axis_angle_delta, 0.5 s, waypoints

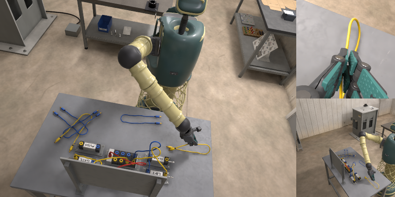R 672 148 83, 1 51 -86, 100 -2 1, 5. Base. Camera 1301 -244 1299, -61 5 -79, -6 99 11

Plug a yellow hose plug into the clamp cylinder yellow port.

position: -3.0 -0.8 4.4; rotation: 0.01 0.03 -1.00 9.7; gripper: 0.0
base: 0.0 0.0 0.0
